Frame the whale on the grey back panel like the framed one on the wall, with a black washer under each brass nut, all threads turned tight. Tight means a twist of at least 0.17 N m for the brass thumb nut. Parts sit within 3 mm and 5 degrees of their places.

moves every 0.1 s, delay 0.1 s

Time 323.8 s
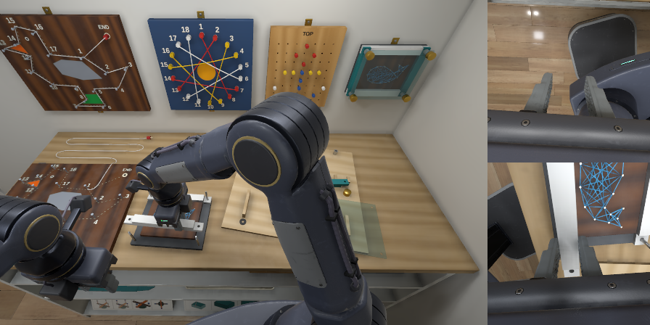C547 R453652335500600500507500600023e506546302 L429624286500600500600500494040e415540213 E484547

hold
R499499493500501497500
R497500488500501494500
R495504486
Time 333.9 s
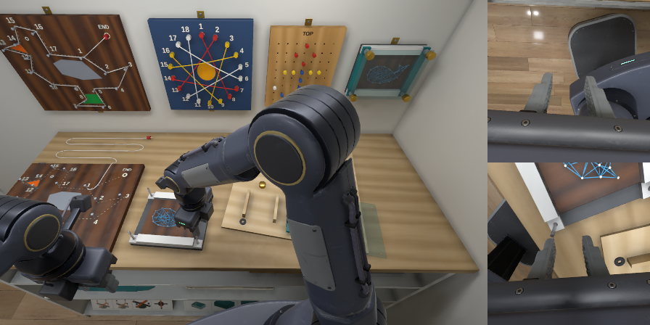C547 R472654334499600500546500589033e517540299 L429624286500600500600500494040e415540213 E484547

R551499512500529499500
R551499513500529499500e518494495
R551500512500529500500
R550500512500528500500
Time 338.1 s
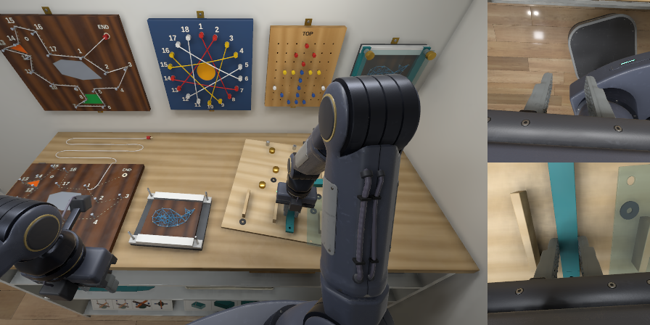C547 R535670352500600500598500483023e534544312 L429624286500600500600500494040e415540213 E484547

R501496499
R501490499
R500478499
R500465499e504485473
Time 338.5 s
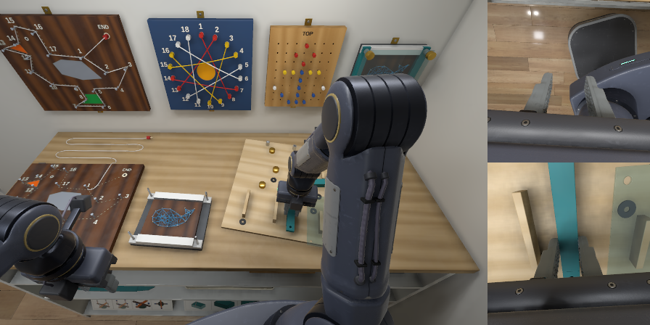C547 R535666352500600500598500482023e535542309 L429623286500600500600500494040e415540213 E484547

R493459498
R481463495500499500500
R465474492500498500500
R452488489500498499500
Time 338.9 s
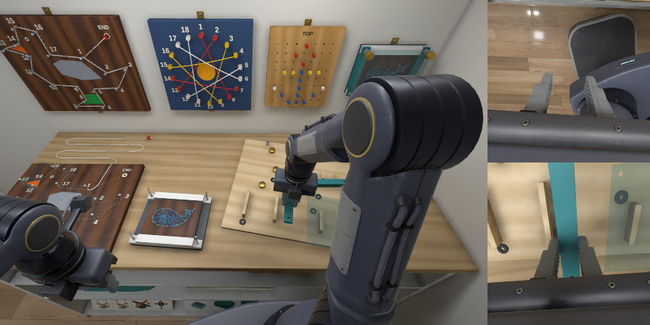C547 R528652351500600500599500484023e535537297 L429624286500600500600500494040e415540213 E484547

R443497487500498500500
R441500487500497500500
R443500487
R443499487500498501500
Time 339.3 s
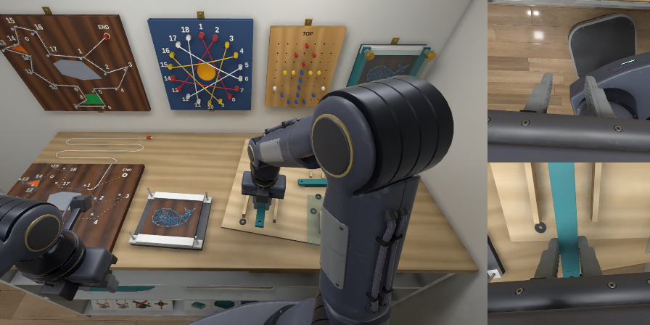C547 R504651346501600500599499487023e524537294 L429624286500600500600500494040e415540213 E484547

R442499487500497501500
R443500487
R444501487500498500500e466509493
R450503488499498501500e468510494
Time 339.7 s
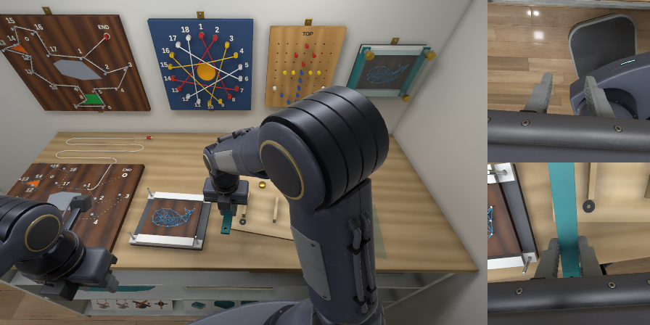C547 R480651341501600500599499490023e511540292 L429624286500600500600500494040e415540213 E484547

R461506491500498501500e474510497
R478510494
R491509497
hold
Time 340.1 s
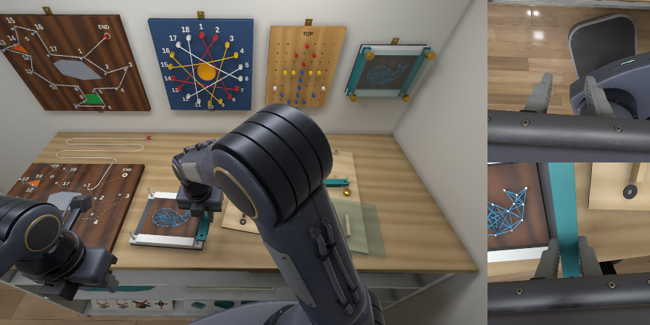C547 R469655339500600500600500492023e503543291 L429624286500600500600500494040e415540213 E484547

hold
hold
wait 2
R502500500
hold
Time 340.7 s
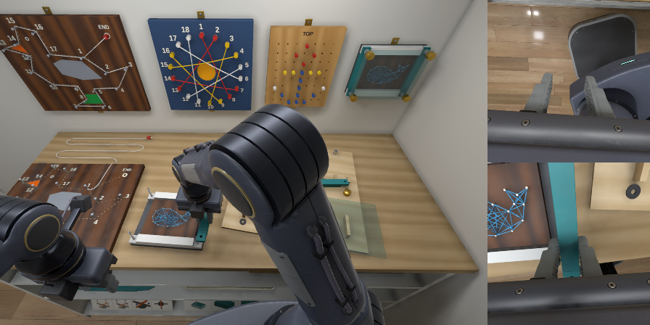C547 R469655339500600500600500492023e503543292 L429624286500600500600500494040e415540213 E484547

hold
hold
R496499502500499500500
R491499504
R489502505500499500500
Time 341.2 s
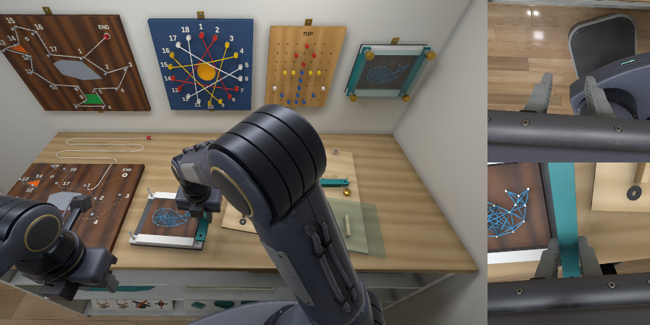C547 R467655340500600500600500493023e501544292 L429624286500600500600500494040e415540213 E484547

R491504504
R495505502
R498505501
R500506500
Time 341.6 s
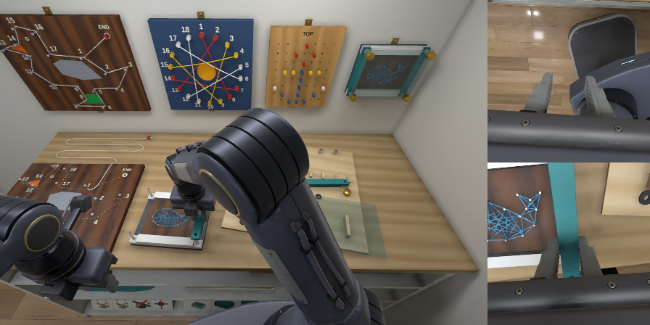C547 R464657341500600500600500493023e499546294 L429624286500600500600500494040e415540213 E484547

R500507499
R501507499
R501506499
R501506499
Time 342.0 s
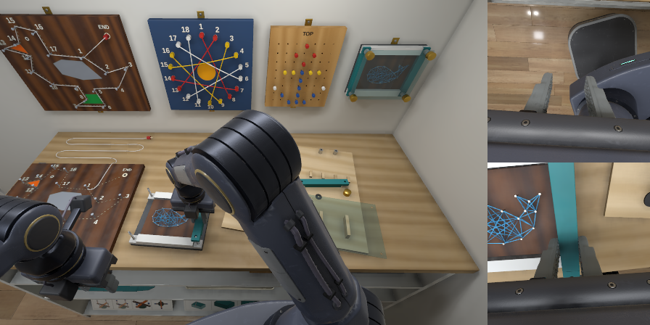C547 R464660341500600500600500493023e497547295 L429624286500600500600500494040e415540213 E484547

R501506499
hold
R501501500
hold
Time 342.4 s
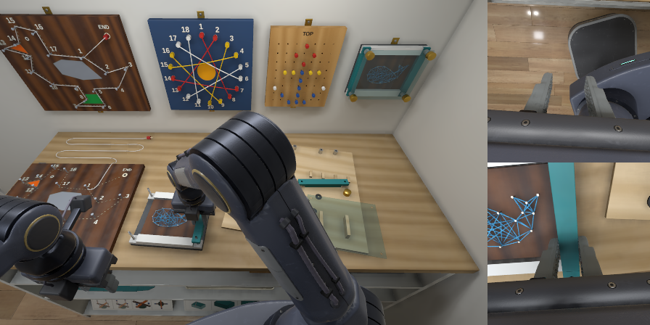C547 R464662341500600500600500493023e496548296 L429624286500600500600500494040e415540213 E484547

hold
R501500499
R501501499
R501502499
R501502499
hold
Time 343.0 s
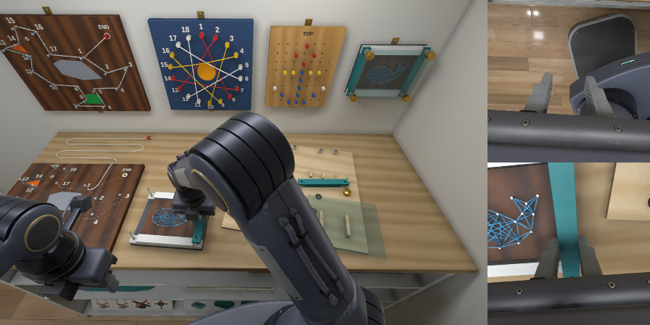C547 R464663341500600500600500493023e496549296 L429624286500600500600500494040e415540213 E484547

hold
hold
R502504499
R502509499
R502511499
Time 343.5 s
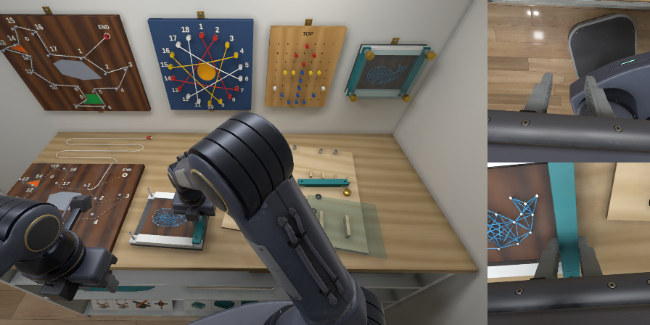C547 R464665341500600500600500493023e495549297 L429624286500600500600500494040e415540213 E484547

R502510499
R502509500
R502508500
R502507499
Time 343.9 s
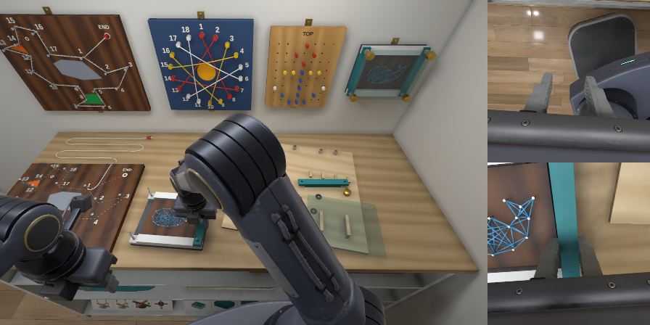C547 R464668341500600500600500493023e494551299 L429624286500600500600500494040e415540213 E484547

hold
hold
hold
R502503499501500500500
R502500499503500500500
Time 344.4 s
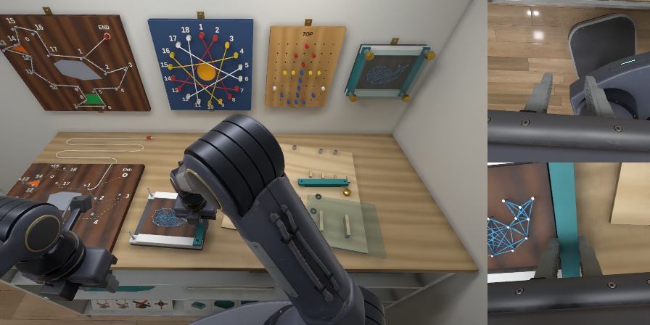C547 R464668341500600501600500493023e494551298 L429624286500600500600500494040e415540214 E484547

R502497499504500499500
R502494499505500499500
hold
hold
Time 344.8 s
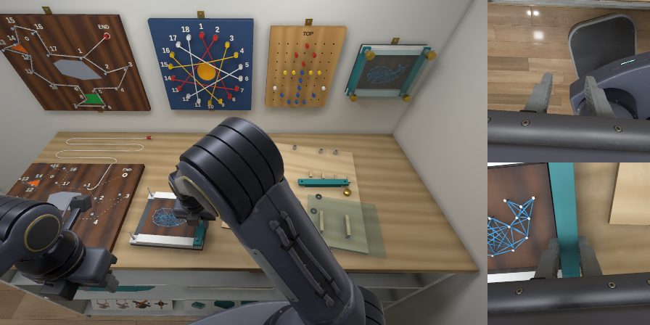C547 R465667341501600506600500492023e493550294 L429624286500600500600500494040e415540213 E484547

hold
R501500501
R501501501
R501501499
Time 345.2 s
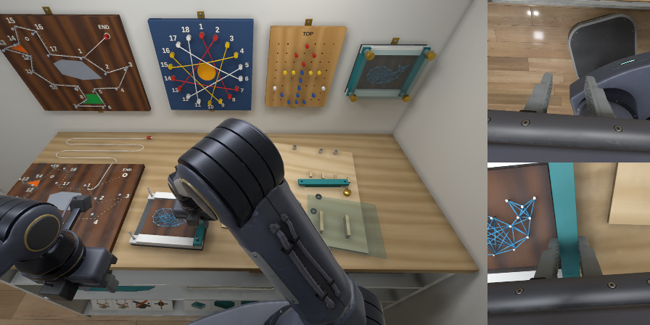C547 R465667341501600506600500493023e493550295 L429624286500600500600500494040e415540213 E484547

R501501497
R501500499
R501500501
R501500501
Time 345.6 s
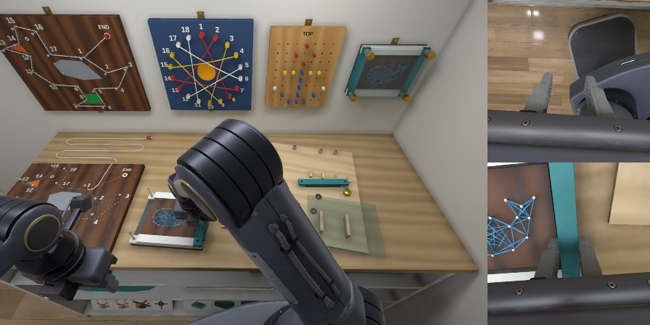C547 R465668341501600506600500493023e493550295 L429624286500600500600500494040e415540213 E484547

R501501499
R501502499
R501503499
R501504499
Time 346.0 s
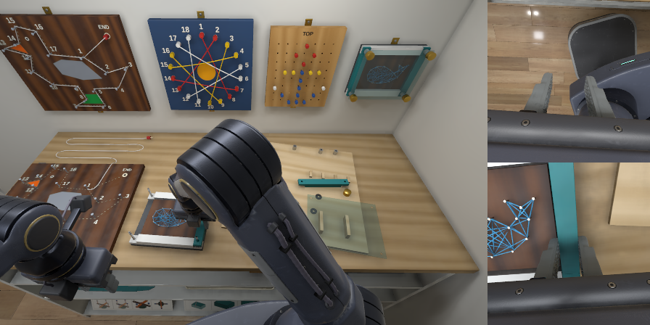C547 R464669341501600506600500493023e493551295 L429624286500600500600500494040e415540213 E484547

R501504499
hold
hold
hold
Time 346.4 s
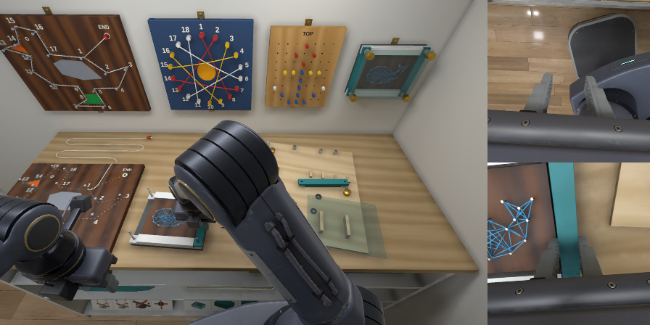C547 R464670341501600507600500493023e492551296 L429624286500600500600500494040e415540213 E484547

R501500499500500500511
hold
hold
hold
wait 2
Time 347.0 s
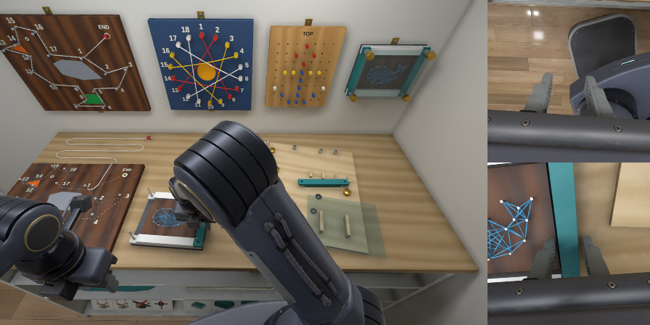C547 R465670341501600507600500493034e492551296 L429624286500600500600500494040e415540213 E484547

R501495499
R501489499499500500500
R501478499497500500500
R501466499495500501500
R512464503496504501500
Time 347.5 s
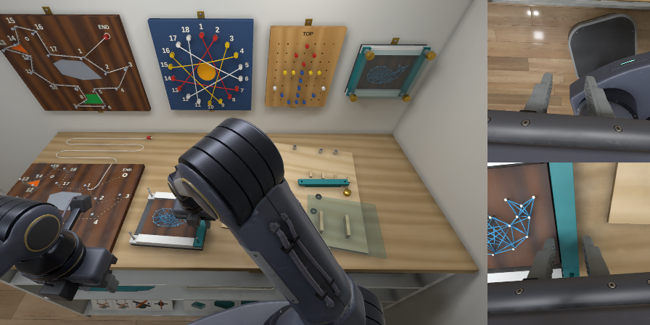C547 R464664341501600504600500493034e497547294 L429624286500600500600500494040e415540213 E484547

R531474512497513500500
R546487520498520500500
R554496524499524500500
R555499524500524500500e516497509
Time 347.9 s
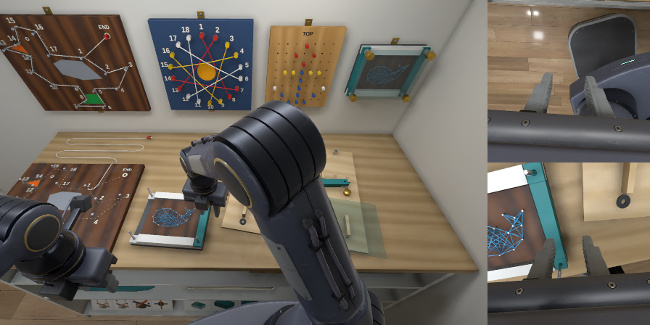C547 R478655347500600500596500473034e506543297 L429624286500600500600500494040e415540213 E484547

R554499524500524500500
R555499525501524500500
R555500525501524500500
R556500525500525499500
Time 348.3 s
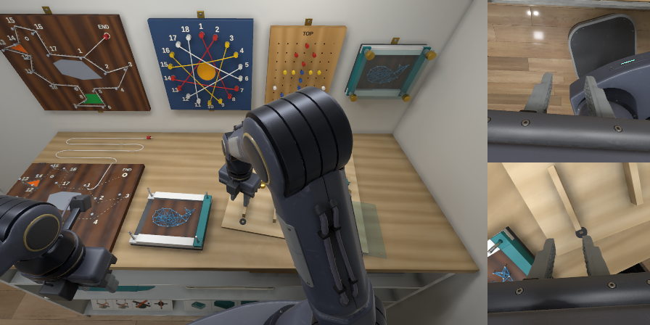C547 R500654357500600500581500442034e513543302 L429623286500600500600500494040e415540213 E484547

R554499524500524500500
R555499525500524500500
R555499525500524500500
R554500524500524499500
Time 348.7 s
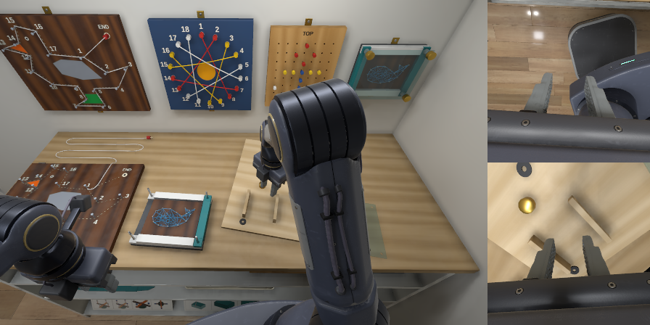C547 R522654367500600500556500417034e519545310 L429623286500600500600500494040e415540213 E484547

R553500523500524499500
R554500524501524500500
R553499524501523500500e512516525
R550503522500522500500
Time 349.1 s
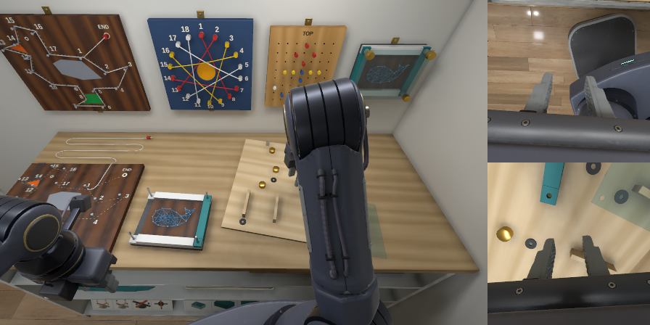C547 R544654378500600500525500403034e525550319 L429623286500600500600500494040e415540213 E484547

R543511519500519500500
R531516513500514500500
R515516506
R504512502501502499500
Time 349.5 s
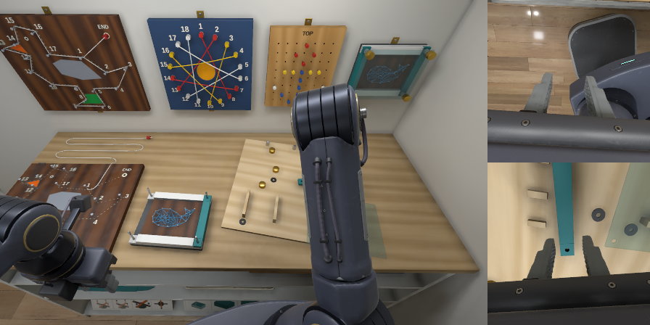C547 R560659385500600499500499400034e529558328 L429623286500600500600500494040e415540213 E484547

hold
hold
hold
hold
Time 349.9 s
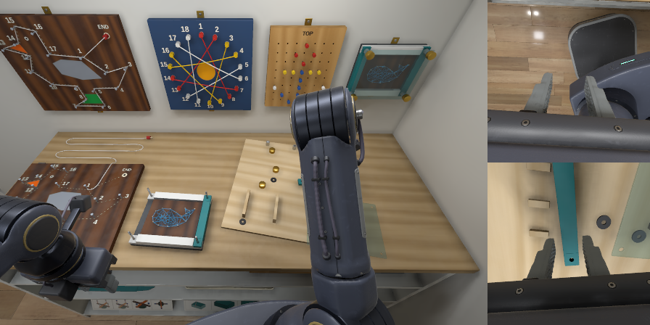C547 R560662385500600500500500400034e529558329 L429623286500600500600500494040e415540213 E484547

hold
hold
R499499498
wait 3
R502504499
R503509499
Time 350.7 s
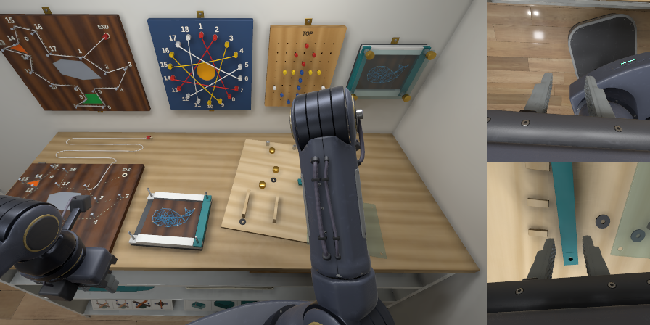C547 R560662385500600500500500400034e529558329 L429623286500600500600500494040e415540213 E484547

R505514499
R505516499
R504513499
R502509499
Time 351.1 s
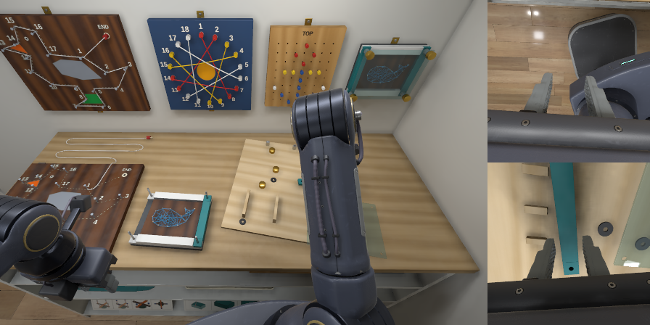C547 R562668385500600500500500400034e530562332 L429623286500600500600500494040e415540213 E484547

R500505500
R500504499
hold
hold
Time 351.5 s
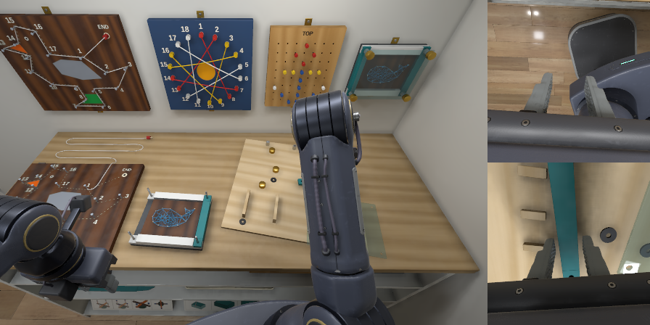C547 R562670385500600500500500400034e530563333 L429623286500600500600500494040e415540213 E484547

hold
R500499499500500500479
hold
hold
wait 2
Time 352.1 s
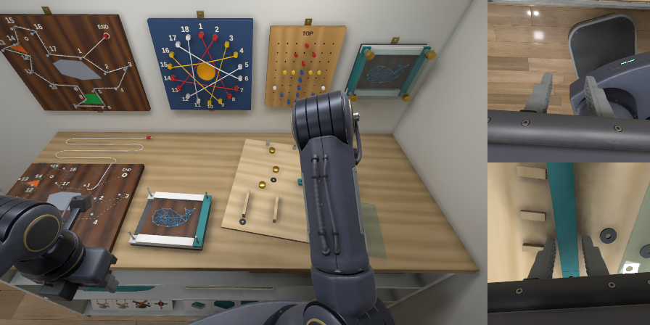C547 R562670385500600500500500400024e530563333 L429623286500600500600500494040e415540213 E484547

hold
hold
R500493499
R500485499
R500472499
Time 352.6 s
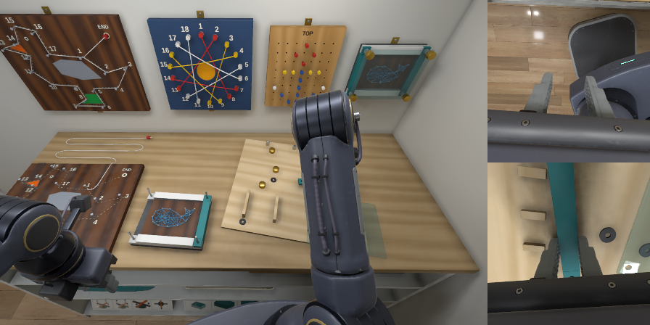C547 R562668385500600500500500400023e530561331 L429623286500600500600500494040e415540213 E484547

R498462499
R489460496500497500500
R477466492500493500500
R462480487500488500500
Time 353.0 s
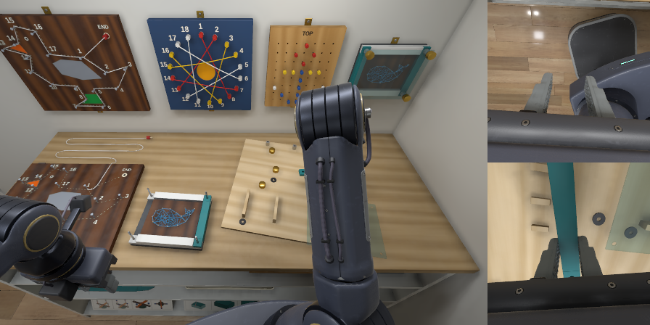C547 R558653383500600500504500400023e528553323 L429623286500600500600500494040e415540213 E484547

R451492485500485500500e479487480
R445499483499484500500
R443500482499483500500
R446499483500483500500
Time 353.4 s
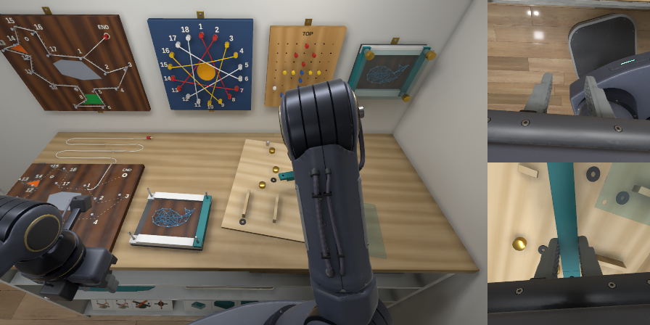C547 R536651377501600500527500404023e520548315 L429624286500600500600500494040e415540213 E484547

R445499482500483501500
R445499482500484501500
R444500482500483500500
R446499483500483500500
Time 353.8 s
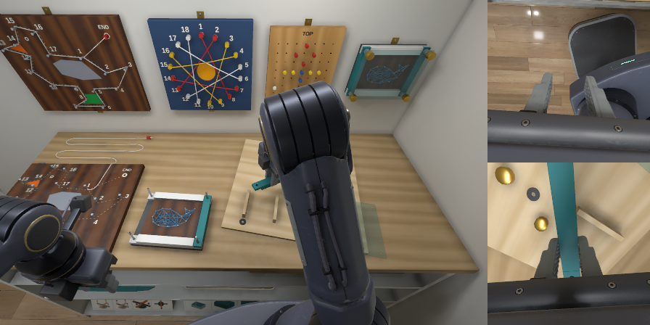C547 R513651370500600500549500413023e512546307 L429624286500600500600500494040e415540213 E484547

R446499483500484500500
R446499483500484501500e478503486
R444500482500483501500e478504487
R445500482500483500500
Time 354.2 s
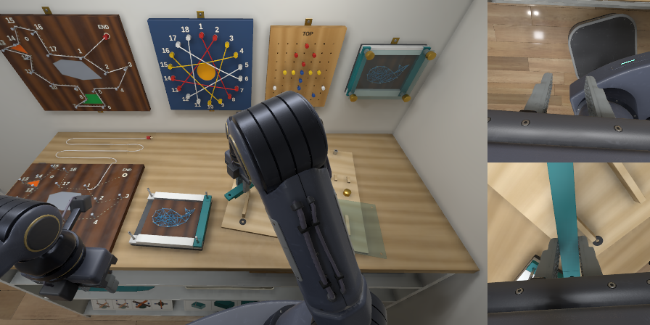C547 R491651364500600500568500427023e504546302 L429624286500600500600500494040e415540213 E484547

R445499482500483500500
R445499483500483501500
R446499483500484501500
R446499483500484500500
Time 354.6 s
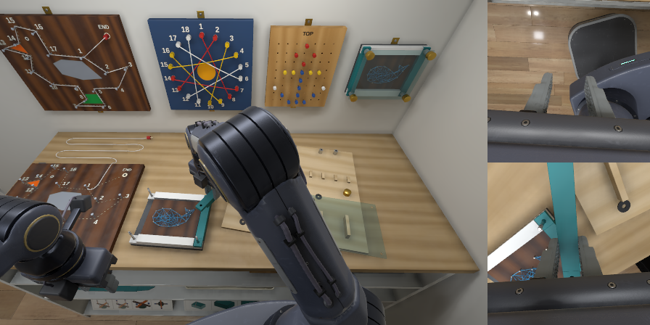C547 R468651357500600500584500445023e496549298 L429624286500600500600500494040e415540213 E484547

R444499482500483500500
R446500483500483501500
R446499483500483501500
R447499483500484501500
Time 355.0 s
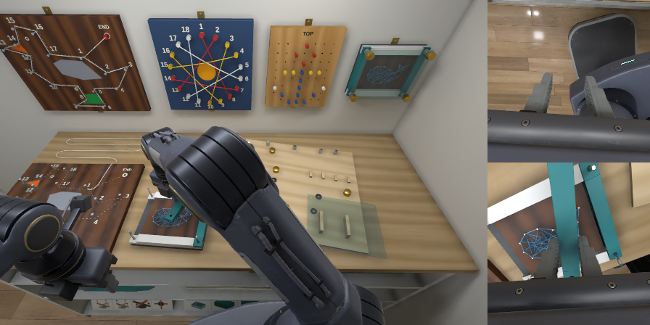C547 R445651350500600500595500467023e487555296 L429624286500600500600500494040e415540213 E484547

R447499483500484500500e475521495
R452502485500485500500
R458505486500487501500
R474508492500492501500
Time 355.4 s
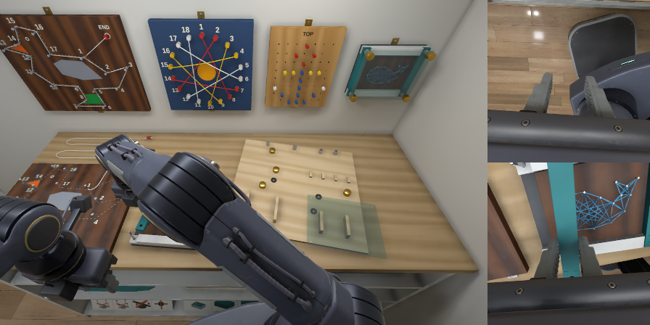C547 R424653344501600500599499488023e478564295 L429624286500600500600500494040e415540213 E484547

R488509495500496501500
R497507499
hold
hold
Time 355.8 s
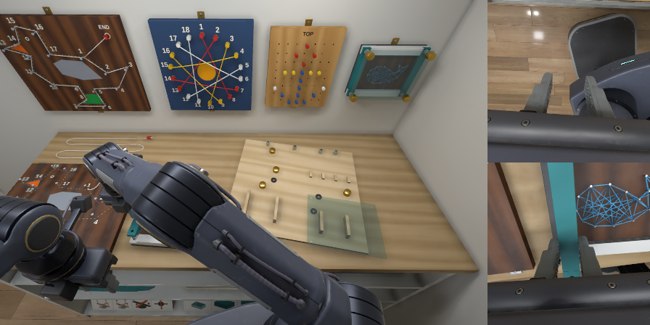C547 R420655343500600500600500492023e476567295 L429624286500600500600500494040e415540213 E484547

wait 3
R502499499
R502499500500499500500
R502499500
hold
hold
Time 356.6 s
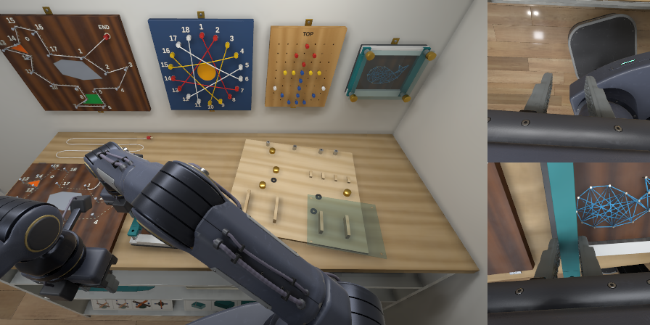C547 R421656343500600500600500493023e476567296 L429624286500600500600500494040e415540213 E484547

R496498501500501500500
R490499503
R489502504
R491503504
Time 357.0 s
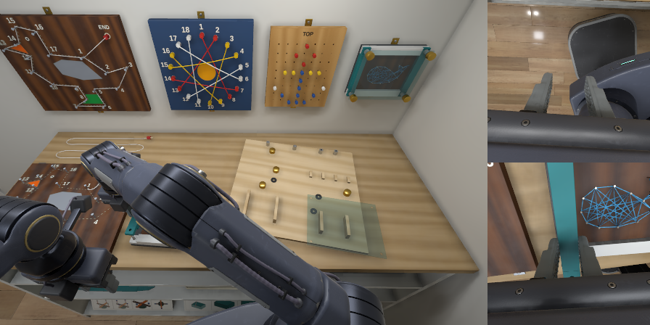C547 R417656344500600500600499492023e474570297 L429624286500600500600500494040e415540213 E484547

R495504502
R497505501
R500507500
R501506500
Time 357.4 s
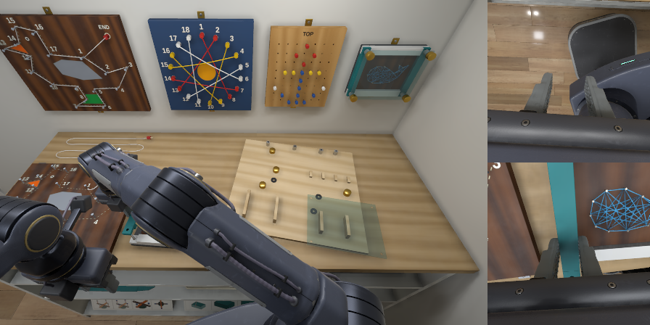C547 R416658345500600500600500492023e472573298 L429624286500600500600500494040e415540213 E484547

R501506499
R501506499
R501506499
R502506500
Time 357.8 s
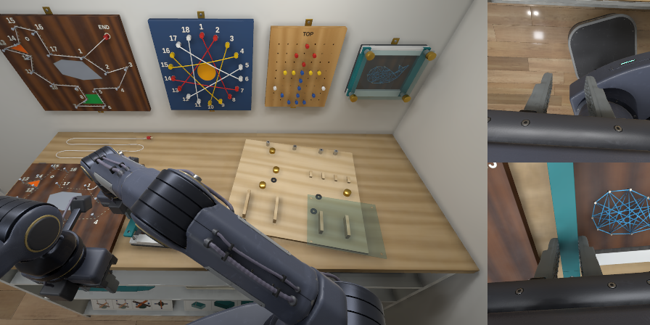C547 R416661345500600500600500492023e472574298 L429624286500600500600500494040e415540213 E484547

hold
hold
R501499499
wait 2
R501500499
R501502500
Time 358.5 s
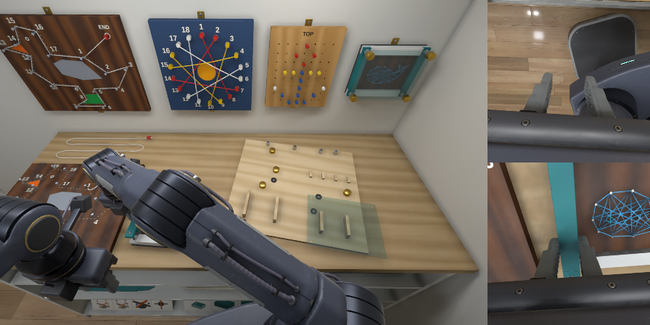C547 R416662345500600500600500492023e472575298 L429624286500600500600500494040e415540213 E484547

R501502500
R501502500
hold
hold
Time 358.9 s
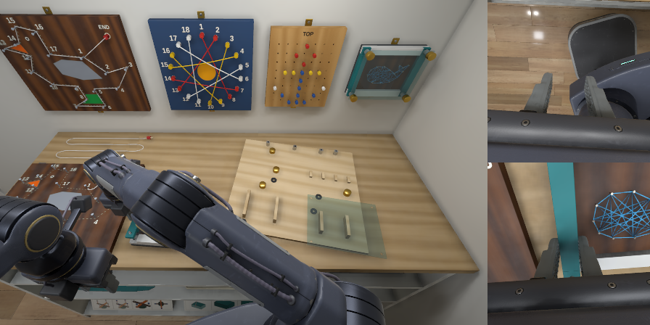C547 R416664345500600500600500492023e471575299 L429624286500600500600500494040e415540213 E484547

hold
R501503499
R500508499
R500511499
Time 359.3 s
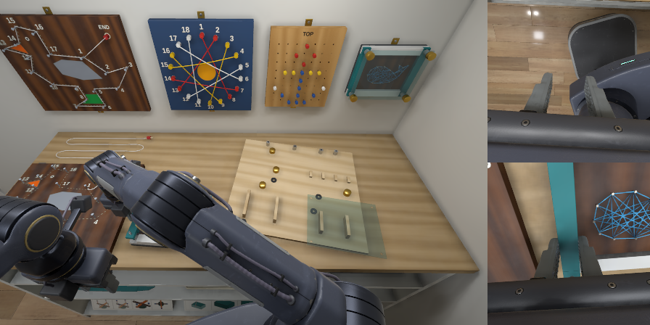C547 R415665345500600500600500492023e471576299 L429624286500600500600500494040e415540213 E484547

R501510500
R501509499
R501507499
R501504499
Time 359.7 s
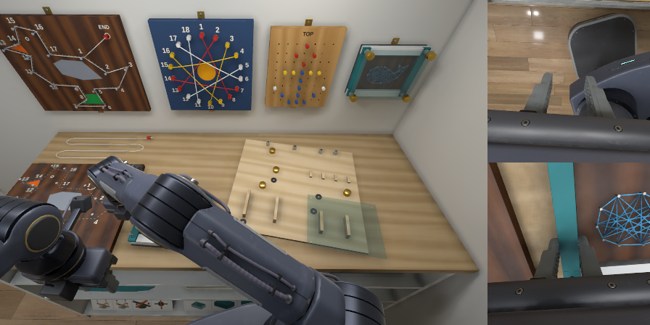C547 R415670345500600500600500492023e470578299 L429624286500600500600500494040e415540213 E484547

R501501500
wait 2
R501500500500501500510
R501500500500501500509
hold
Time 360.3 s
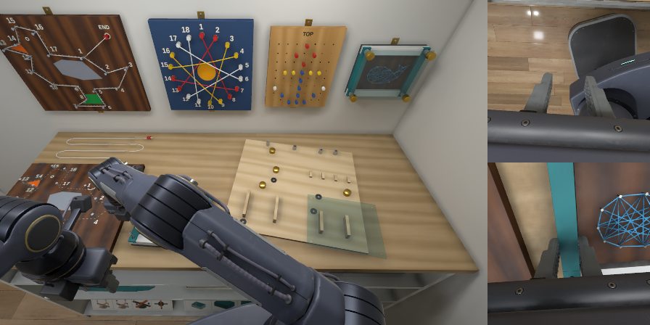C547 R415670345500600500600500491023e470578299 L429624286500600500600500494040e415540213 E484547

hold
hold
hold
R501495499
R501490499
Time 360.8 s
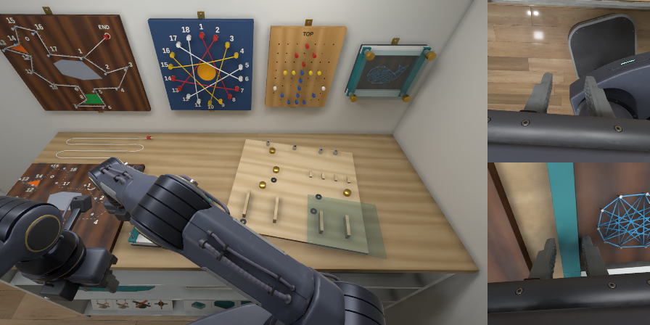C547 R415670345500600500600500491032e470578299 L429624286500600500600500494040e415540213 E484547

R501480499
R501468499
R506461498
R516462497500502500500
